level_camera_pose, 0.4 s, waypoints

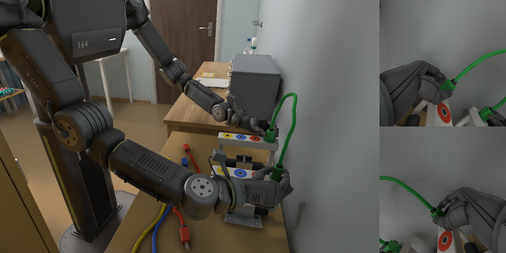R 202 335 384, 60 13 79, 80 -1 -60, 13, tips 17 26 104, 20 52 106, 0 52 105, -9 36 47, -18 35 43. L 241 341 563, 10 7 -99, -100 1 -10, 13, tips 17 -27 104, 19 -53 106, 9 -53 105, -9 -36 47, -18 -35 43. Base. Camera 1246, 0 49 87, 100 0 0
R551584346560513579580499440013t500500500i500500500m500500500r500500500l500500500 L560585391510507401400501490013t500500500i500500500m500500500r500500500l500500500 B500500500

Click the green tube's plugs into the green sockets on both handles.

R551583346560514579580500440000t500533484i496480492m504483491 L561584391509508401400500491000t500470485i498519493m496518491
